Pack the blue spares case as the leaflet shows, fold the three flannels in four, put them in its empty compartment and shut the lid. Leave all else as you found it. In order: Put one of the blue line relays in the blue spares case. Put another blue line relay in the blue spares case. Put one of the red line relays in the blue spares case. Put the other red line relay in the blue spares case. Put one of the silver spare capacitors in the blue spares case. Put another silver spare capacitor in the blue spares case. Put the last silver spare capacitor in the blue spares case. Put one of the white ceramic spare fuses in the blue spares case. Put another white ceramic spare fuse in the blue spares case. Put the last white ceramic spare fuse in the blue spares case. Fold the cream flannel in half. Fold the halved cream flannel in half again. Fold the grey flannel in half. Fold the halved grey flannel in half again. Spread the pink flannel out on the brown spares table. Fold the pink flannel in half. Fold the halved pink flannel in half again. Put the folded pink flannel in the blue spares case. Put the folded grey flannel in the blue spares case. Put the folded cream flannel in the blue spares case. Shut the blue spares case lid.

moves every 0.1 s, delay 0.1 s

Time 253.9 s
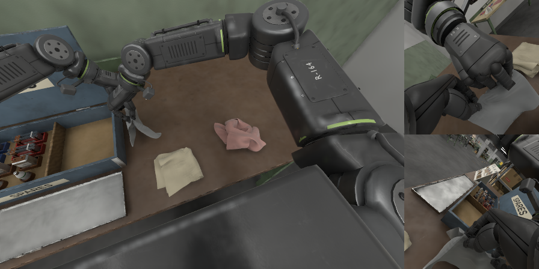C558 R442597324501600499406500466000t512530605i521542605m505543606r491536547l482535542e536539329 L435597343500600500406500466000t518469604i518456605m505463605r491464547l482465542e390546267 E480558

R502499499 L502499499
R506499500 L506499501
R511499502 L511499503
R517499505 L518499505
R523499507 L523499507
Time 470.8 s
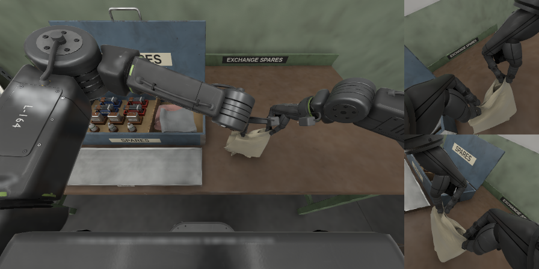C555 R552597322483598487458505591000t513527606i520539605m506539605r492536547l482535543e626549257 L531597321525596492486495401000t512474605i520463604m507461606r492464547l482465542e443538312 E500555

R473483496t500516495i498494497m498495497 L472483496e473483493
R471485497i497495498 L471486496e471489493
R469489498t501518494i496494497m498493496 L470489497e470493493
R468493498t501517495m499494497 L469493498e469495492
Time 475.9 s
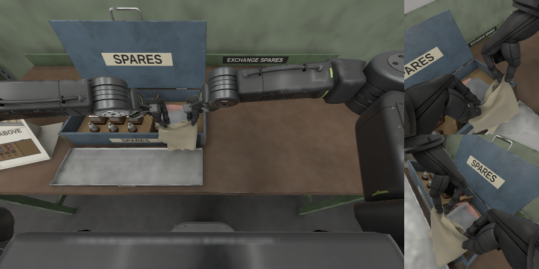C555 R491598333484598487458505591000t513527605i520540605m506539605r492536547l482535543e583545306 L470598331525596491485494401000t513474605i520462604m507461606r492464547l482465542e387541282 E500555

R501508519 L501507519499500500500
R501509518498500499500e493502503 L500509518498500500500
R501510518498500499500 L501510518498499500500
R501511518498500499500 L501510517498500501500
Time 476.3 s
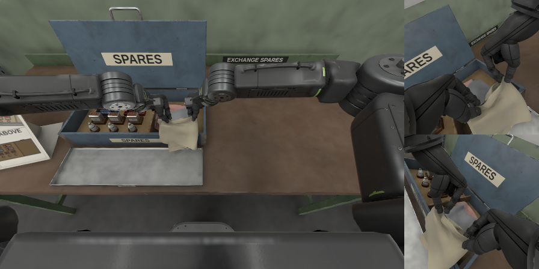C555 R491601339484598485458507591000t513527605i520540605m506539605r492536547l482535543e582547307 L470601337525596490485493401000t513474605i520462604m507461606r492464547l482465542e389541285 E500555

R501511517498500499500 L501511517498500501500
R501511517498500499500 L501511517497500501500
R501512517498500499500 L500512517
R500512517497500499500 L500511517497499500500
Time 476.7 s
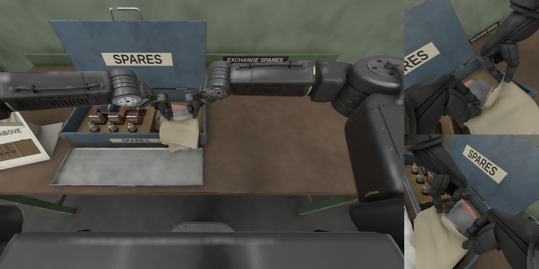C555 R492605345485597482458510590000t513527605i520540605m506539605r492536547l482535543e579548308 L471605343524596487485490402000t513474605i520462604m507461606r492464547l482465542e392542289 E500555

R500512517497500499500 L500512516497500500500
R500512516497501498500 L501512516497500500500
R501512516497501498500 L501512516497500501500e513502512
R501512517497500498500 L501512516497500501500
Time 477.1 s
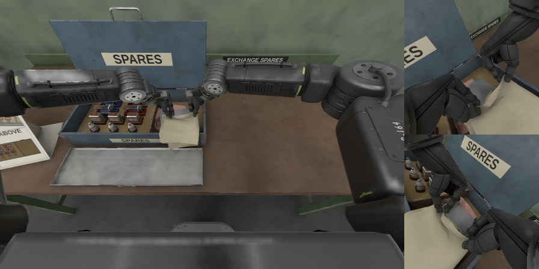C555 R492609351487597478458514590000t513527605i520540605m506539605r492536547l482535543e576551309 L471609349524596483486486402000t513474605i520462604m507461606r492464547l482465542e396544292 E500555

R501512517497500499500 L500512516496500501500
R500512517497500499500 L500512516
R501512517497500499500 L500511517497500501500
R500512517 L501511517497500501500
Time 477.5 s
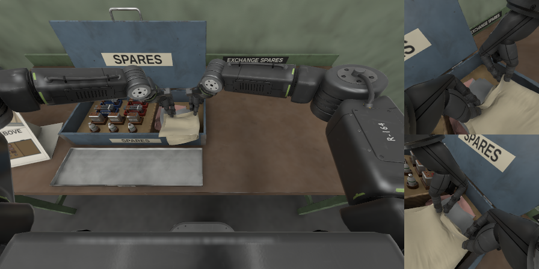C555 R492613357488596475459519589000t513527605i520540605m506539605r492536547l482535543e572554310 L470613354523595479486482403000t513474605i520462604m507461606r492464547l482465542e400545296 E500555

R501512516498500498500 L501511517497500501500
R501512516498500498500 L501511517497500500500
R501513516 L501511517498500500500
R501513516498500499500 L500511516498500500500
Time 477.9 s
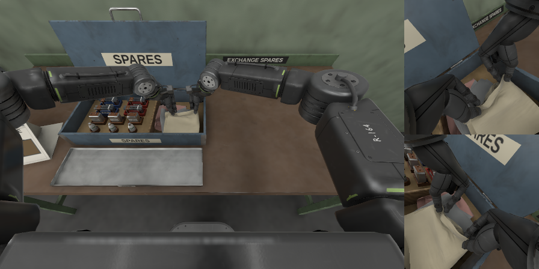C555 R492618363491595471459523588000t513527605i520540605m506539605r492536547l482535543e565558311 L471618361523594475486478404000t512474605i520462604m507461606r492464547l482465542e405549300 E500555

R501513516 L500511516498500501500
R501512513498500499500 L501510514
R501510511 L501509513499499501500
R501508508 L501507509499499500500
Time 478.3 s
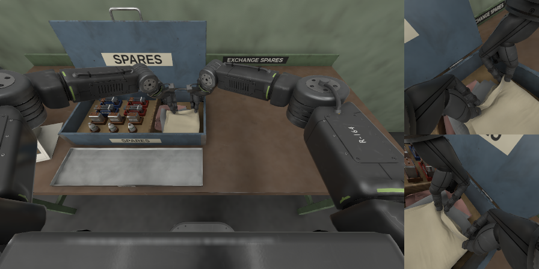C555 R492623368492595469459525588000t513527605i520540605m506539605r492536547l482535543e560561311 L471621366522594472486475404000t512474605i520462604m507461606r492464547l482465542e409552302 E500555

R500506506 L500505507
R500503503500501500500
hold
hold
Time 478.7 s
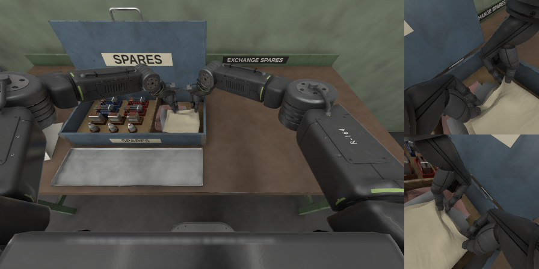C555 R492625370492594468460526588000t513527605i520540605m506539605r492536547l482535543e558563311 L471623369522593472486474404000t512474605i520462604m507461606r492464547l482465542e411553303 E500555

hold
hold
R501499500t501515495i498494498m499495497 L500499500t501487497i499503499m498505497
Rt500508497i500502500m500503499r500500501l500499501 Lt501493498i500496501m499497499r500501501l500500501
R501498501t500497499i501514501m500515500r500499503l500499503 L500498501t500502499i502485502m501485500r500501505l501502505
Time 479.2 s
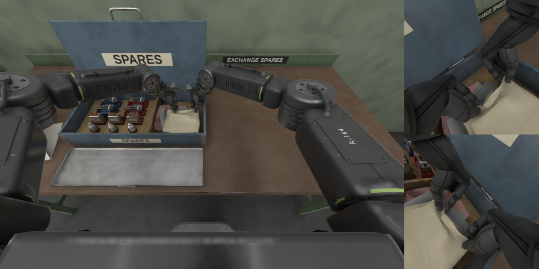C555 R492625371492594468460526588000t513527605i520540605m506540605r492536547l482535543e557563311 L470623369522593472486474404001t512474605i520461604m506460606r492465547l481465543e411553303 E500555

R501497501t500491499i502519501m500519500r500498507l501498506 L500497501t500508500i501479501m500481500r500501505l501503506
R501495501t500488500i500518500m499519500r500498507 L501495501t500510501i500482500m499482500l501502505
R501493500t500492500m500510500l500499504 L501494500t500507500i499488499m499490499l500501503
R501492500m500504500 L501493500t500503500m499496500r500500502
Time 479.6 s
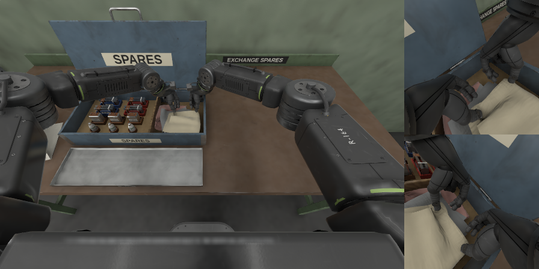C555 R492624371492594468460526588027t513519605i521558606m505559605r492534554l483533548e557563311 L470623370522593472487474404026t513480605i521442606m505441605r492466552l482467548e411553303 E500555

R501492500r500500501 L500493500m500499500l500500501
R501493500 L500492500e503495502
R501493500 L500493500r500500502
R501493500 L501493500
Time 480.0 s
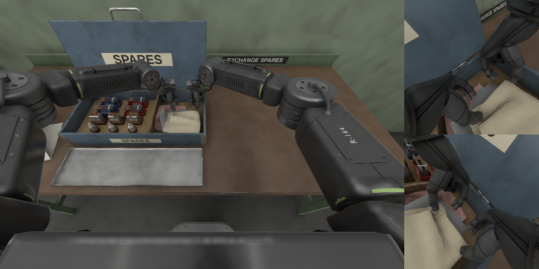C555 R492622372492594468460526588031t513517604i520561606m505561605r492534555l482533550e557561311 L470621370522593472486474404031t513482605i520439605m505439605r492466554l482467550e411552304 E500555

R501493500 L501493500
R501494500 L500493501
R500494500 L500494500
R500495499 L500495500r500501500
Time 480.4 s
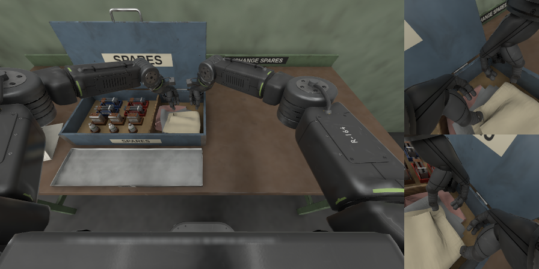C555 R492620372492594468460526588031t513517604i520561606m505561605r492534555l482533550e557561312 L470619371522593472486474404031t513482605i520439605m505439605r492466555l482467550e412551304 E500555

R500496499
hold
L501498499
hold
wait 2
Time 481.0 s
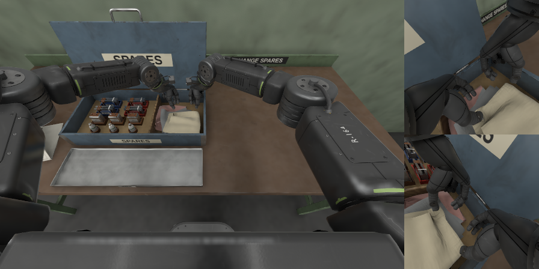C555 R492619373492594468460526588031t513517604i520561606m505561605r492534555l482533550e557560312 L470618371522593472486474404031t513482605i520439605m505439605r492467555l482467550e412551304 E500555

R502493497501499500500 L500494498501501501500
R503487496503498500500 L499487497503502501500
R505477494505498500500e514485501 L497478495505503502500
R507471492506497501500e521481499 L495470493506503503500
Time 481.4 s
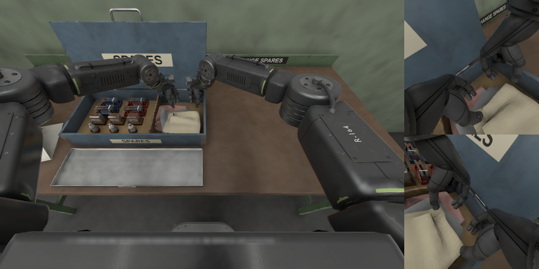C555 R492617372492595470459525588031t513517604i520561606m505561605r492534555l482533550e558560311 L470616371521594473485476404031t513482605i520439605m505439605r492467555l482467550e411550303 E500555

R512468488507495501500 L491466490507505503500
R516469484508492501500 L487466488508508504500
R521473479509489500500 L482469485509512504500e477483482
R525477476510486499500 L477472483509515505500
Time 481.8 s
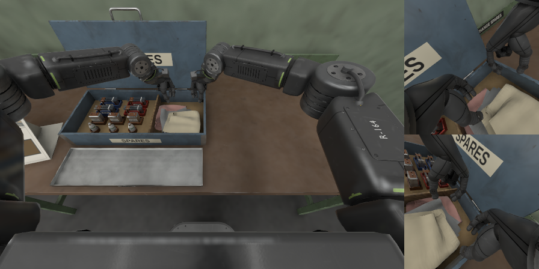C555 R496607369493597478453517587031t513517604i520561606m505561605r492534555l482533550e567552311 L466605368516597480480483403031t513482605i520439605m505439605r492467555l482467550e406544300 E500555

R528480473510484499500 L474473481509517505500
R529481471509483499500 L472473480509518505500
R530481470509483499500e543490481 L471472479509518505500
R530481471509484499500 L471472479509518505500
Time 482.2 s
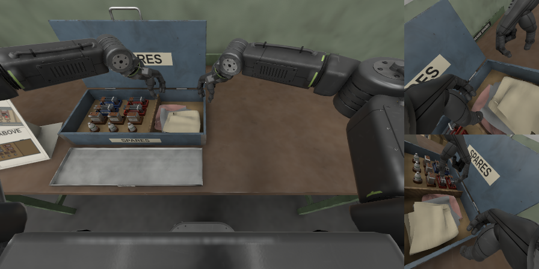C555 R505600361497599488439508579031t513517604i520561606m505561605r492534555l482533550e581548307 L457596363508599488463492408031t513482605i520439605m505439605r492467555l482467550e396540292 E500555

R528483473508486499500 L474475481508516504500
R524486477506488499500 L478478484507514504500
R519489482505490499500 L483484487506511503500
R514491487504492499500 L487488491504508502500
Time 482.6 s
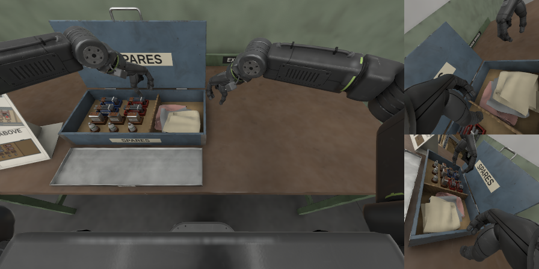C555 R513595353499600497428501569031t513517604i520561606m505561605r492534555l482533550e594546300 L449588358502600497447499415031t513482605i520439605m505439605r492467555l482467550e388539283 E500555

L492492494
R504497496 L496496497501502501500
hold
hold
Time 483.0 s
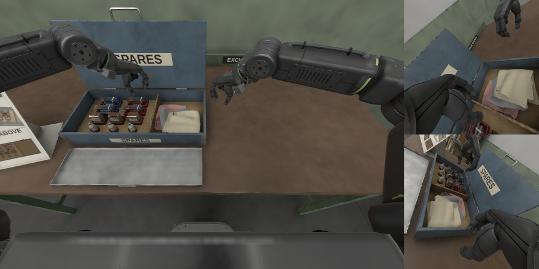C555 R516593351500600500424500565031t513517604i520561606m505561605r492534555l482533550e598545297 L446586356500600500442500418031t513482605i520439605m505439605r492467555l482467550e385539279 E500555

hold
R501499498
R501495498e499495501 L501495498e501494501
R501488498e499488501 L501488498e501488501
R500479499e499480501 L501479499e501479501
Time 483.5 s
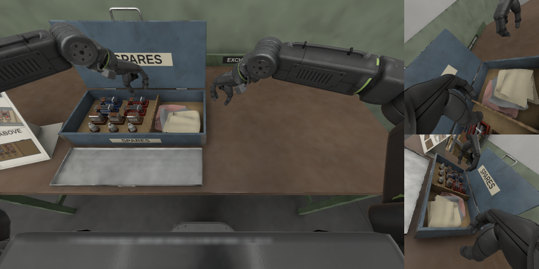C555 R516593351500600500424500565031t513517604i520561606m505561605r492534555l482533550e598546297 L446586356500600500442500418031t513482605i520439605m505439605r492467555l482467550e385540279 E500555

R500471499e499474501 L500471499e501474502
R500465499e499470501 L500464499e501470501
R501465499e499469501 L500464499e501469501
R501467499e499469501 L500467499e501469502
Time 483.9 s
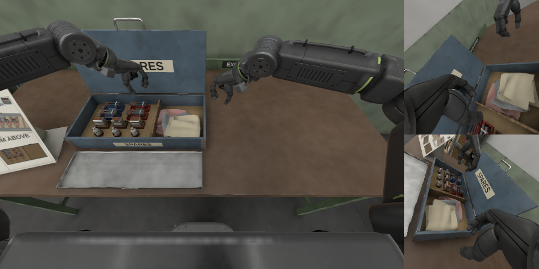C555 R516592351500600500424500565031t513517604i520561606m505561605r492534555l482533550e598545297 L446584356500600500442500418031t513482605i520439605m505439605r492467555l482467550e385539279 E500555

R501470499e499470501 L501470499e501470502
R500470499e499471501 L501470499e501470502
R500470499e499471501 L501470499e501470502
R500472499e499472501 L500472498e501471501
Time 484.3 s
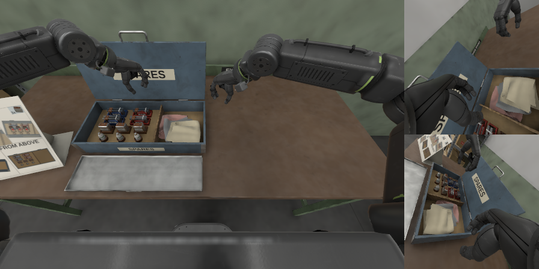C555 R516592351500600500424500565031t513517604i520561606m505561605r492534555l482533550e598545297 L446584356500600500442500418031t513482605i520439605m505439605r492467555l482467550e385539279 E500555

R501477499e499475501 L500477498e501474502
R501485498e499482501 L500484498e501481502
hold
L501497499
